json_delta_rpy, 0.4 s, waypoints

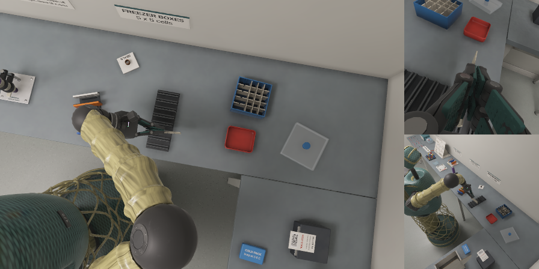R 585 79 947, 61 -48 -64, -62 -78 -1, 1. Camera 625 -121 1907, 8 10 -99, 82 -57 1

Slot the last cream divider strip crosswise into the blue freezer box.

{"arm": {"position": {"x": 102.9, "y": -27.6, "z": -0.2}, "rotation": {"roll": 0.6, "pitch": 0.8, "yaw": 25.3}, "grip": 0.00}}
